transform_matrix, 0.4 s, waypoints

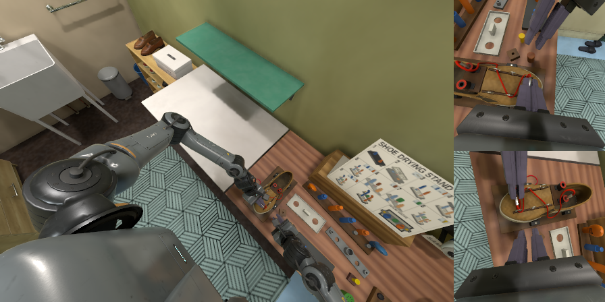R 377 -125 123, 39 39 -84, 91 -4 41, 14. L 375 -27 110, 7 -63 -77, -100 1 -10, 5. Base. Camera 201 43 922, 28 30 -91, 72 -69 0
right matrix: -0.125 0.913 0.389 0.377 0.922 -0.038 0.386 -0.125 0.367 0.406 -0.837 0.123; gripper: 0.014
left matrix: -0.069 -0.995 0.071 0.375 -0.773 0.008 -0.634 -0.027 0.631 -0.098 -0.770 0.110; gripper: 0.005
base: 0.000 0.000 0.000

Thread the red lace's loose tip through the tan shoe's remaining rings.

right matrix: -0.117 0.911 0.396 0.376 0.926 -0.044 0.374 -0.126 0.358 0.411 -0.838 0.120
left matrix: -0.071 -0.995 0.071 0.385 -0.774 0.010 -0.633 -0.075 0.629 -0.100 -0.771 0.113; gripper: 0.000
